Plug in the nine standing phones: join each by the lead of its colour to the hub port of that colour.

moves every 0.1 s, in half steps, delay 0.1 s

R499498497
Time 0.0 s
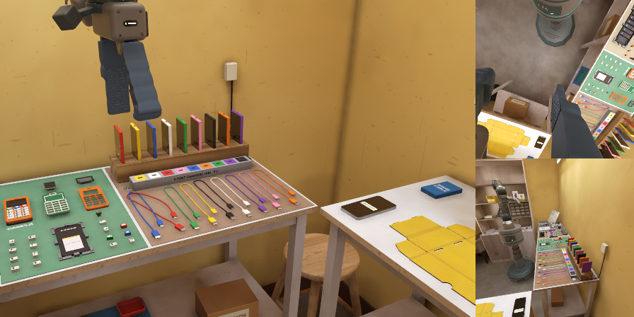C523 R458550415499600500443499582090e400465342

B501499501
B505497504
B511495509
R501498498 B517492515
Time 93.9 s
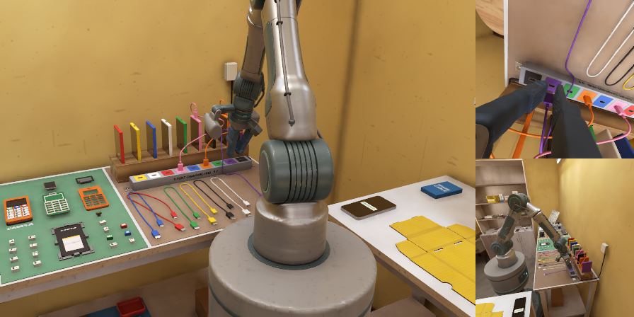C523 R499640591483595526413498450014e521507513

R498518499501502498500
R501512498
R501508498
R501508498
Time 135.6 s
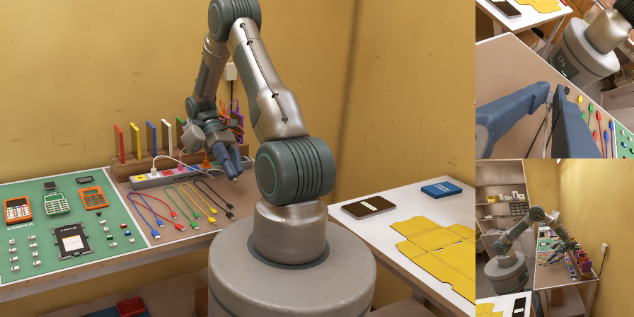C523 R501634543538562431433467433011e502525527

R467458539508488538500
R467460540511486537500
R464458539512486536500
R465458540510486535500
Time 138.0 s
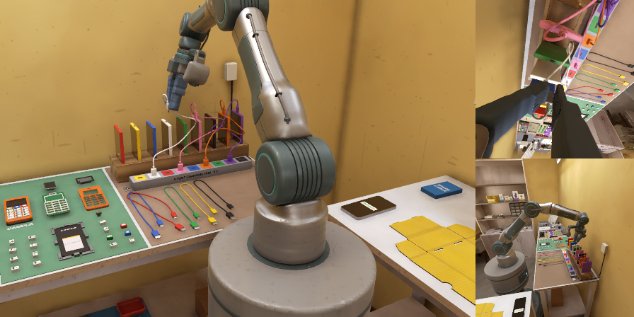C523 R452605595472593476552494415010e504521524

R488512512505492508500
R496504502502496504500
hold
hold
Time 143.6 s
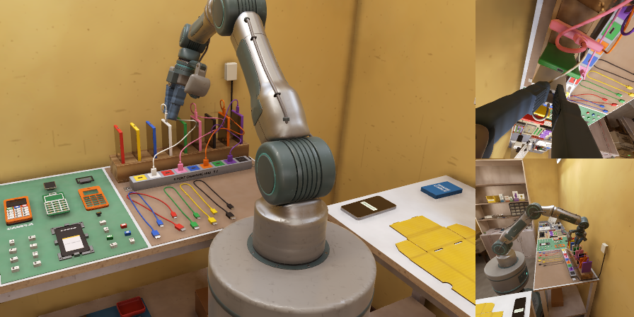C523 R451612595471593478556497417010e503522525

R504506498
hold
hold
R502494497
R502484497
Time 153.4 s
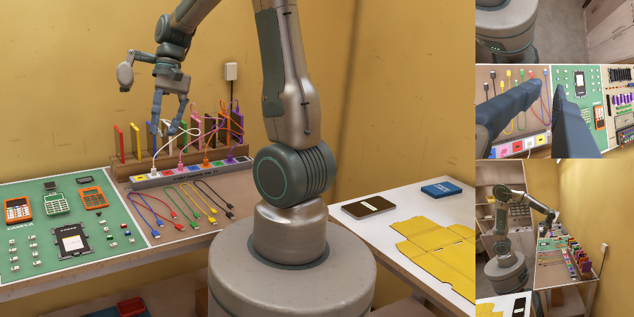C523 R455592516485591460404478486024e517491474

R519456587531486502500
R520470591527488499500
R524484593522490496500
R524494594521490494500
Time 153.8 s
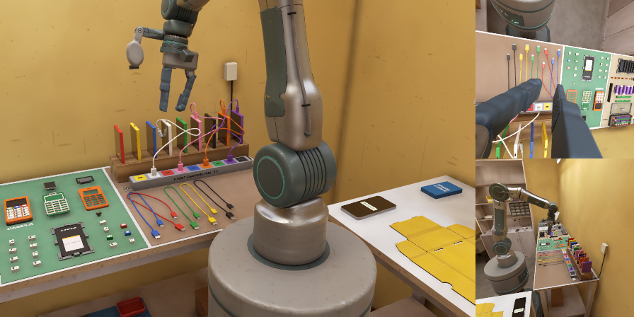C523 R459584535487597478406481473024e517491476

R523498594520488492500
R522500593518488491500
R523500592518488492500
R525500589516490491500
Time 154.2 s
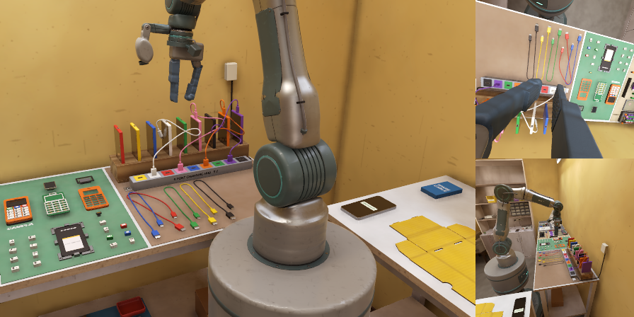C523 R463584554493599489408489463024e514494484

R523498584516490492500
R519498570514490493500
R512498550510492493500
R509498527506496496500
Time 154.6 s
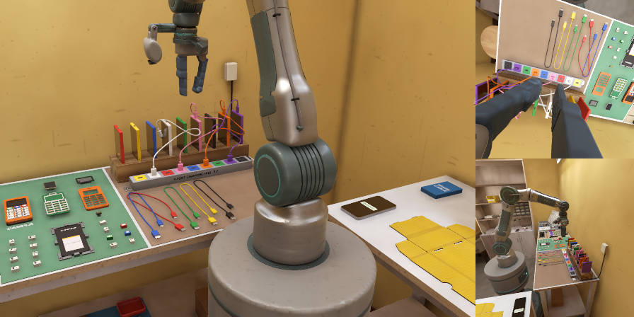C523 R467584570499600498410498456024e512497491

hold
R503498499
hold
hold
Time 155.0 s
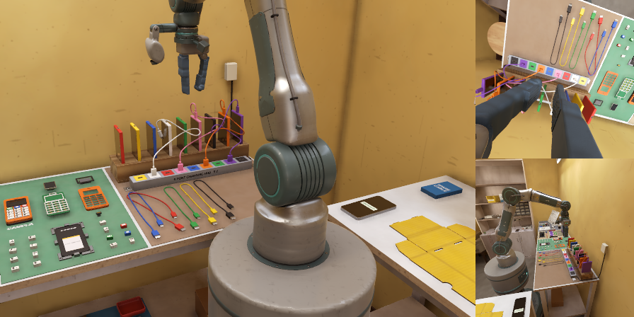C523 R468584573500600500411500455024e512497491

hold
hold
R494498490504500500504
R482500482508498502500
R466512469513496502500
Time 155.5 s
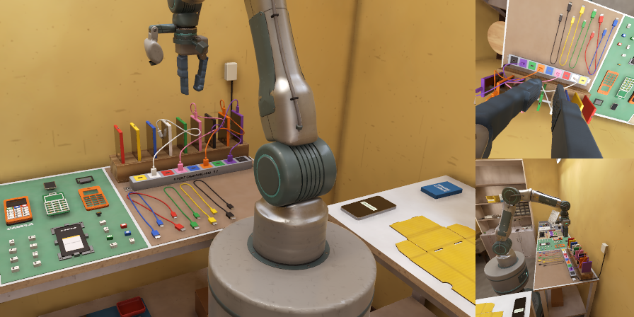C523 R466585572500600502411501455025e512496490

R457528465516496504500
R454552463517498502500
R458572464514498503500
R462586466513498505500
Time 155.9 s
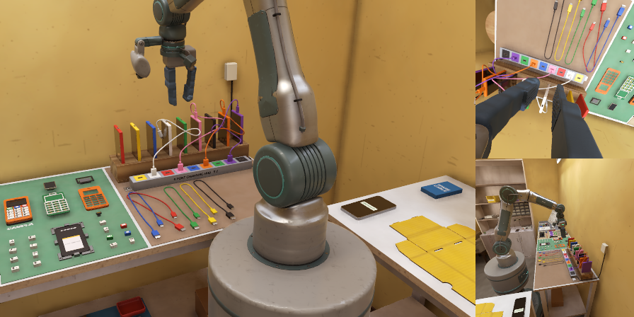C523 R457595565499599513412505453028e510495485

R464592469512498504500
R464592469511498506500
R463592468510498508500
R466590470509500509500
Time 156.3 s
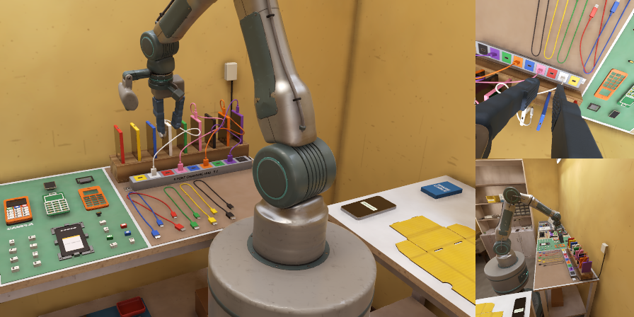C523 R449614559495598520412506453028e504497486

R470586472507500508500
R478578478504500509500
R487570486502500508500
R495558493502502508500
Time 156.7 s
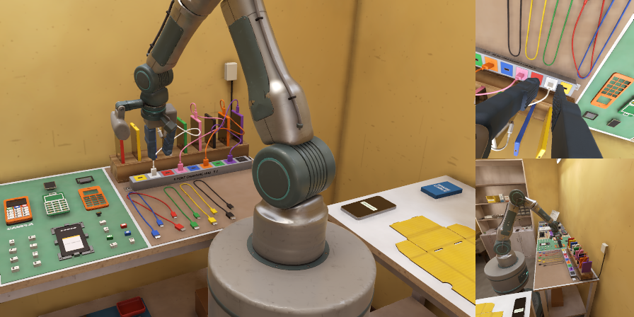C523 R444631555491597524412503453028e497501490

R498546495502504505500
R502532496500502504500
R501518498
R503508499501500503500
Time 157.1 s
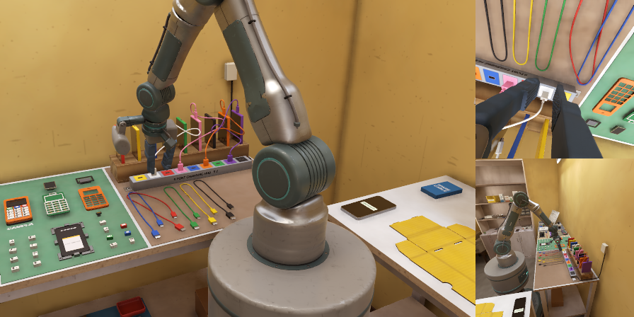C523 R444639554488596524411500455028e494504494

hold
hold
hold
hold
R497500510499500502496
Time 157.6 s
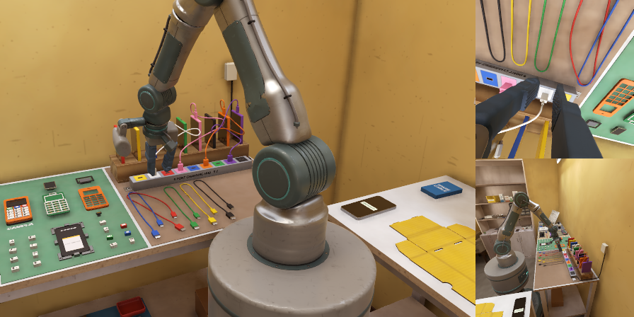C523 R444639554487596525411500455028e494504494

R493502519
R492506525500500504500
R492508525
R494510524500502504500
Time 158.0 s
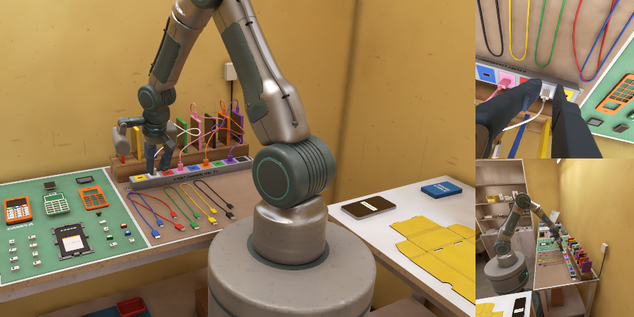C523 R442641559486596524411498455024e493506497

R493510523500502504500
R495512524500500504500
R495512524502500505500
hold
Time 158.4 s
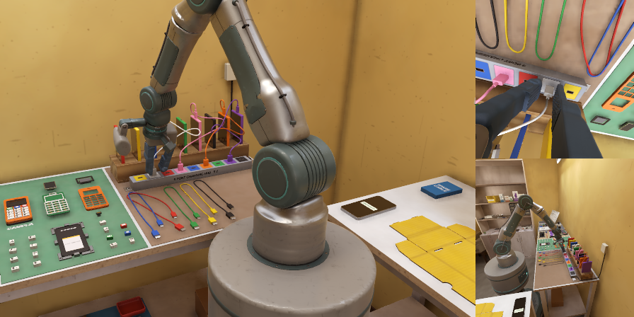C523 R440643564483595524411495456024e491509502

R500502504
hold
hold
R502496496500500500476
R502496496502500501500
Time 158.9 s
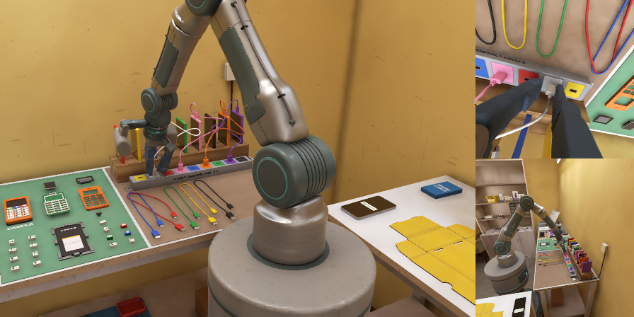C523 R440644565482595525411495456024e491509502

hold
hold
hold
R503492499
R503486499
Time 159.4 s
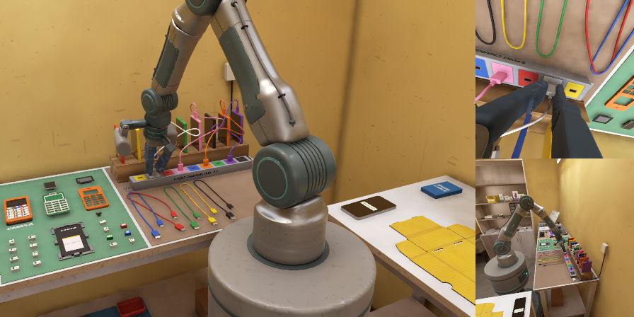C523 R440644565482595526411495456014e491509502

R503478499
R503470499
R503466499
R503468499
